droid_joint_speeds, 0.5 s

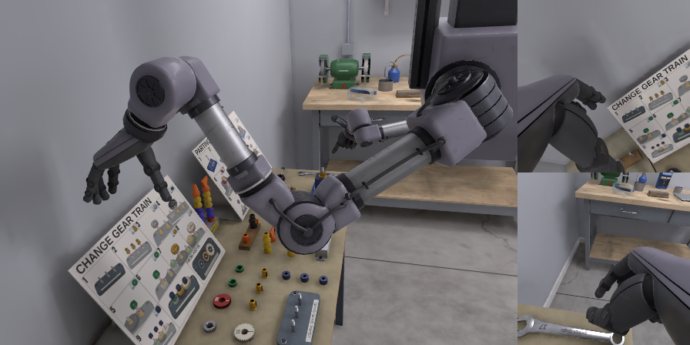R joints -31 42 121 -8 -83 137, 334 -521 112, 48 -5 -88, -19 -98 -5, 7, tips 21 31 124, 22 62 125, 5 43 74, -11 40 66, -27 37 59. L joints 54 27 96 28 -113 3, 593 425 437, 0 0 -100, -100 0 0, 96, tips 15 12 123, 26 -105 124, 5 -106 125, -16 -106 122, -40 -102 103. Torso joints 649. Base. Camera 193 927 759, 28 -85 -45, -96 -28 -8

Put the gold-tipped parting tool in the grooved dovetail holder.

[0.14, 0.04, 0.07, 0.25, 0.26, -0.98, 0.93, 0.000, 0.000, 0.000, 0.000, 0.000, 0.000, 0.000, 0.000, 0.000, 0.000, 0.000, 0.000, 0.000, 0.000, 0.000, 0.00, 0.00, 0.00, 0.00, 0.00, 0.00, 0.00, 0.000, 0.000, 0.000, 0.000, 0.000, 0.000, 0.000, 0.000, 0.000, 0.000, 0.000, 0.000, 0.000, 0.000, 0.000, 0.000, 0.000, 0.000, 0.000]
